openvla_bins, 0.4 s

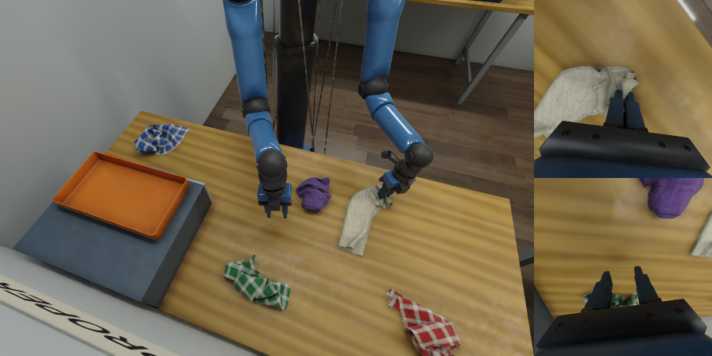R 32 109 827, 9 64 76, 99 1 -13, 40. L 430 61 969, -12 57 81, 97 -12 23, 8. Base. Camera 885, -4 -54 -84

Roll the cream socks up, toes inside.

128 128 128 128 128 128 109 128 128 128 128 128 128 13 128 128 128
